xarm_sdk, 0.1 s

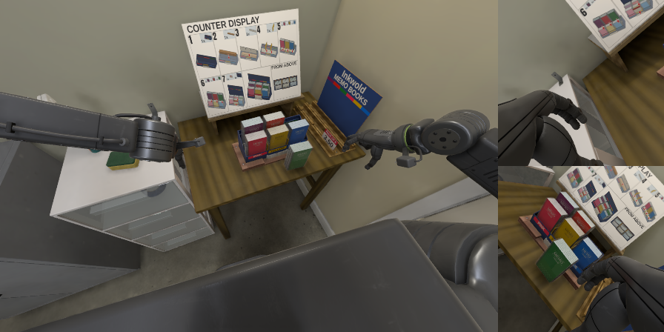R 327 -403 180, -1 0 -100, 96 28 -1, 65, tips 13 1 104, 20 78 106, 5 78 105, -8 34 55, -18 33 50. L 460 97 179, 0 0 -100, -98 -17 0, 48, tips 13 -9 105, 20 -69 106, 6 -69 106, -8 -34 55, -18 -33 50. Base. Head -15 57. Camera 119 -20 592, 53 -14 -84, -26 -97 0
right.set_servo_cartesian([326.6, -403.4, 180.1, -179.2, -0.1, 106.2])
right.set_gripper_position(682)
right.move_thumb(12.6, 0.9, 104.4)
right.move_index(19.9, 78.2, 105.7)
right.move_middle(5.2, 78.3, 105.5)
right.move_ring(-7.9, 34.3, 55.1)
right.move_little(-17.5, 33.1, 50.3)
left.set_servo_cartesian([460.2, 97.1, 179.0, 179.8, 0.1, -79.9])
left.set_gripper_position(503)
left.move_thumb(12.8, -8.9, 104.7)
left.move_index(19.7, -69.2, 105.8)
left.move_middle(5.7, -69.4, 105.8)
left.move_ring(-8.4, -34.0, 55.4)
left.move_little(-18.0, -32.8, 50.0)
base.move(0.0, 0.0, 0.0)
head.move(-15.1, 56.9)

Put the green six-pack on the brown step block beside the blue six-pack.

right.set_servo_cartesian([374.8, -369.7, 168.3, -178.8, -0.1, 100.1])
right.set_gripper_position(712)
right.move_thumb(12.7, -0.4, 104.3)
right.move_index(19.9, 78.9, 105.6)
right.move_middle(5.2, 79.2, 105.4)
right.move_little(-17.9, 33.1, 49.8)
left.set_servo_cartesian([460.8, 97.2, 178.6, 179.7, 0.1, -79.9])
left.set_gripper_position(508)
left.move_thumb(12.9, -9.0, 104.7)
left.move_index(19.6, -69.1, 105.8)
left.move_middle(5.7, -69.1, 105.7)
left.move_ring(-8.4, -34.0, 55.7)
left.move_little(-17.4, -33.0, 50.0)
head.move(-15.0, 56.9)
